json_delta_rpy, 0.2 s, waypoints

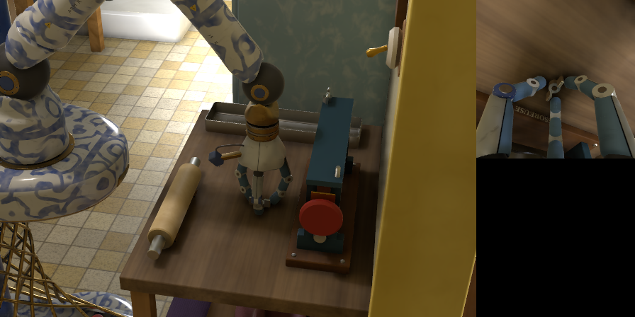R 515 19 15, 0 0 -100, -3 100 0, 33, tips 0 -25 147, 21 12 147, -21 12 147. Base. Camera 726 -1081 840, -19 82 -55, 97 22 0

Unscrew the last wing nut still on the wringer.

{"arm": {"position": {"x": 0.1, "y": 0.1, "z": 14.7}, "grip": 0.24, "thumb": {"thumb_x": 0.0, "thumb_y": 0.6, "thumb_z": 0.0}, "index": {"index_x": 0.5, "index_y": 0.4, "index_z": 0.0}, "middle": {"middle_x": -1.1, "middle_y": 0.8, "middle_z": 0.0}}}
